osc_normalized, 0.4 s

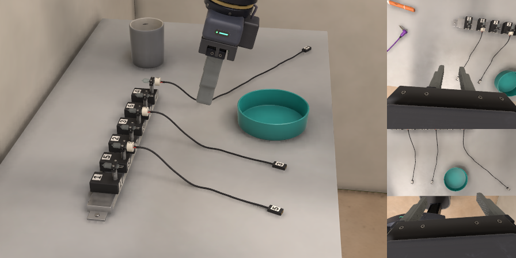R 416 -303 324, 0 0 -100, 0 -100 0, 110. L 506 -13 245, 21 2 -98, -4 -100 -3, 32. Camera 471 774 671, 6 -85 -53, -100 -7 0

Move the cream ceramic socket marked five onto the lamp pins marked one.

[-0.001, -0.003, -0.001, 0.000, 0.000, 0.000, -1.00, 0.265, -0.374, -0.330, 0.027, -0.240, -0.046, 0.41]
